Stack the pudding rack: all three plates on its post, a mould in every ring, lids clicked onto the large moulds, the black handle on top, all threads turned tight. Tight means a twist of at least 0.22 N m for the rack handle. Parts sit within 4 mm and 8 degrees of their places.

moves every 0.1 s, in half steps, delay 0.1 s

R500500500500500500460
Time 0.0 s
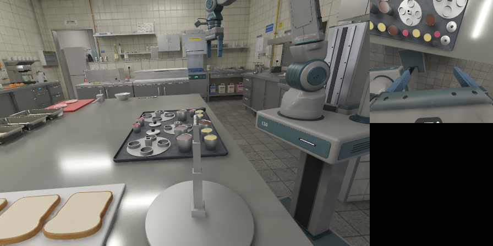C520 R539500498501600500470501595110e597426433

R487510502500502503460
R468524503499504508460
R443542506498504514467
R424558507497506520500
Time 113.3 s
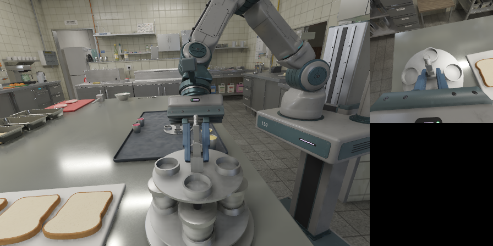C520 R502547324496575434400501508023e548452420

hold
hold
hold
R500496500
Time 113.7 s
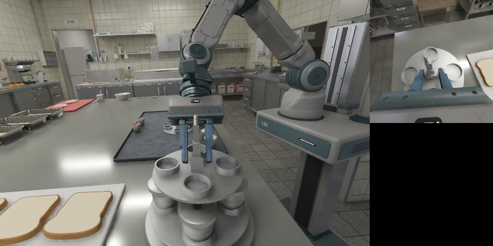C520 R502547324496575434400501508035e548453420

R501480509
R505464524502502499500
R512468552511512495500e557450497
R518484581522524489500e574440484
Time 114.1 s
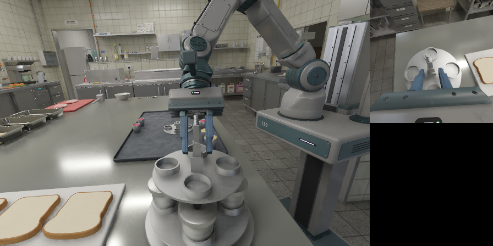C520 R502543328496576435400502509035e551450421

R522502597528530488500e574446484
R522516607530530486500
R524522610530530486500
R526520609530530486500
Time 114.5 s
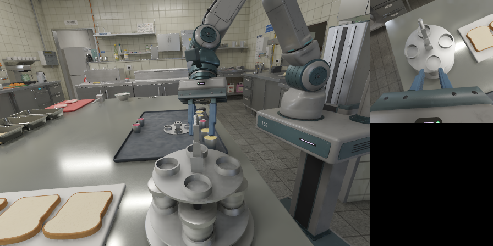C520 R508544351491589455406507533035e568437418

R527520611530530486500
R525520612530530486500
R525522612530530486500
R527520611530530486500
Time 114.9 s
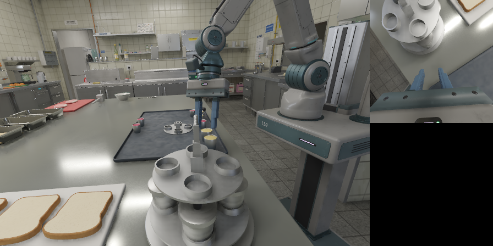C520 R512548371492596473415507551035e575434417

R527522608530530486500
R527528604530530486500
R523538584524524488500
R515546560516516491500
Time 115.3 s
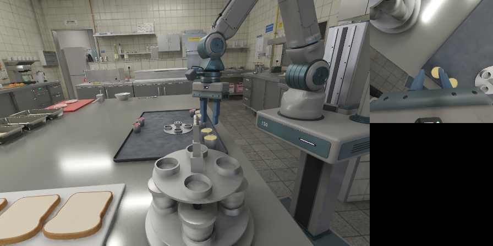C520 R519554394499600495429502570035e578432416

R508554536509508496500
R504554519
R503534508
R501512504
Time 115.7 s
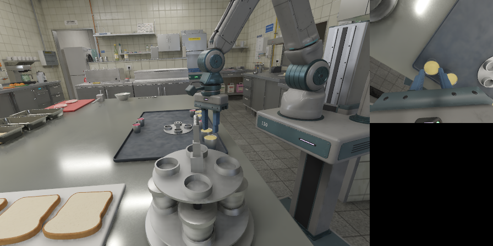C520 R520564400500600499432501573035e572435415

hold
hold
R499500498500500500529
hold
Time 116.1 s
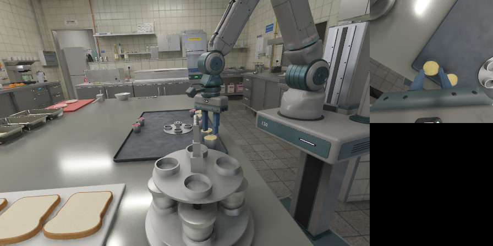C520 R520564400500600500432501573046e572436415

R500500500
hold
R500502500
R500516500
R500530500
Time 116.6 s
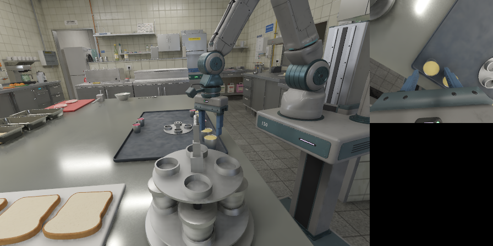C520 R520565400500600500432501573064e571436415

R500534500
R501530502
R501524502
R500518500
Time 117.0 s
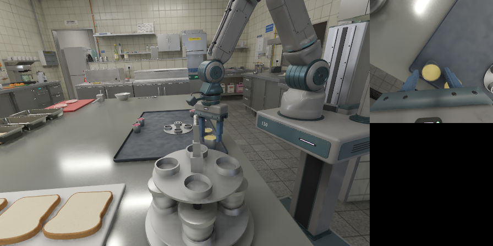C520 R520571400500600500432501573064e566439414

R500510500
hold
hold
hold
R500500500502502499460
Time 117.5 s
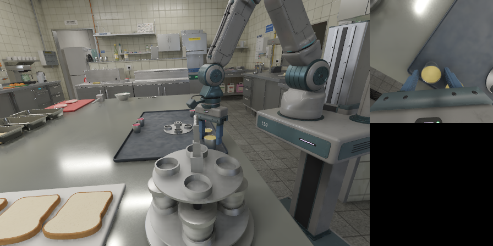C520 R520573400500600499432501573064e565440413

R500500500502502499460
R500500500500500500460
R500500500500500500490
R502486499500500500490
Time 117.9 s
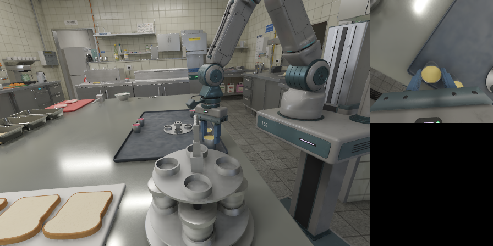C520 R520573400501600500432500573046e565440413

R500460497500500500490
R501436484
R502422464
R501426438
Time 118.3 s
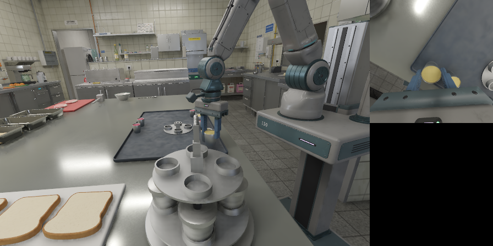C520 R520563398500600500432500574046e574435414

R501440414
R502452398
R502458391
R502460391497500500500
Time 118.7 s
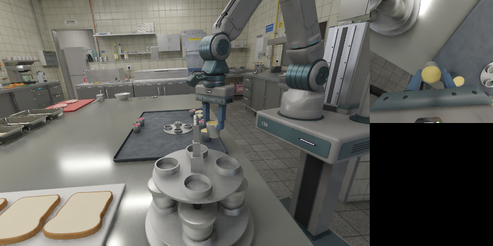C520 R520551379501600501432500573046e578434408

R500460392
R500460392
R502460391
R502460391
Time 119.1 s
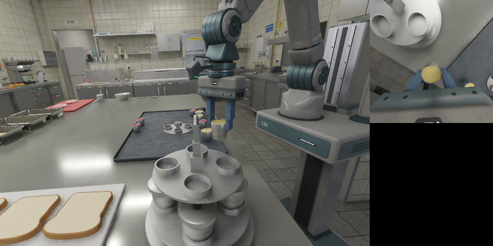C520 R520543357501600500432501574046e578436401

R502462391
R502462391
R502460391
R498460394
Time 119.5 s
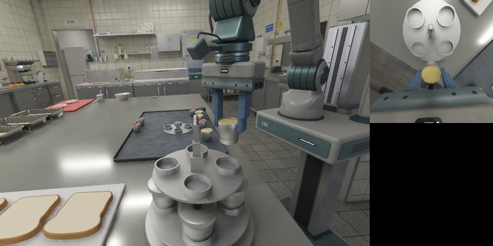C520 R520535337501600500432501574046e576439393

R492460395
R470466409
R437474432
R420494463
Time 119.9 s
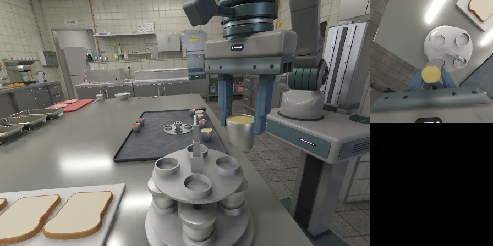C520 R516527313501600500432500573046e569452379

R421520489
R442540504
R465554505
R485546503
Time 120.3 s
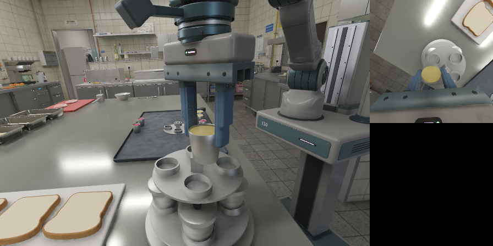C520 R502532311501600500432501574046e560461375

R495524503
R498504501
hold
hold
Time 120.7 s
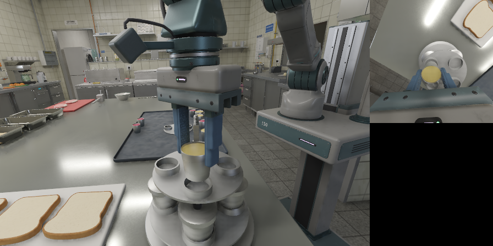C520 R500537311501600499432501574046e560462375

hold
R501508502
R500516500
R498522501
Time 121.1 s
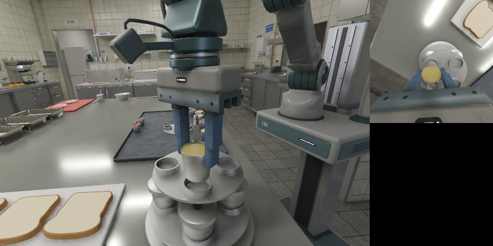C520 R501538311501600500432501574046e559462374

R498522501
R501520502
R500516500
R500510500
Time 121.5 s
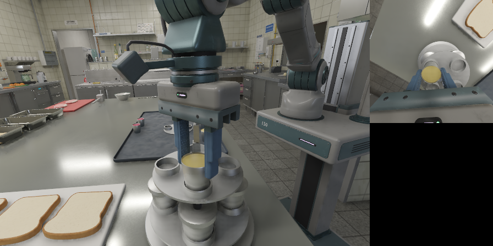C520 R500542311501600500432501574046e559463374

hold
hold
hold
R500500500500500500518
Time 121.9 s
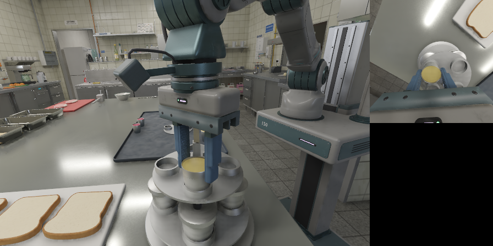C520 R500543311500600500432501574046e559464374

hold
hold
hold
R500496500
R500474500
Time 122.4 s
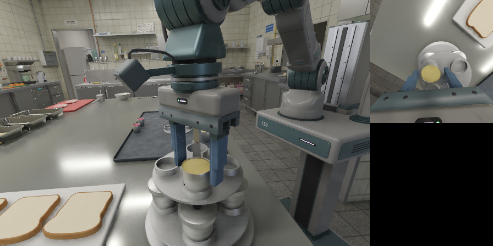C520 R500543311501600500432501574064e559464374

R500450500
R500428500
R502418503
R503416515
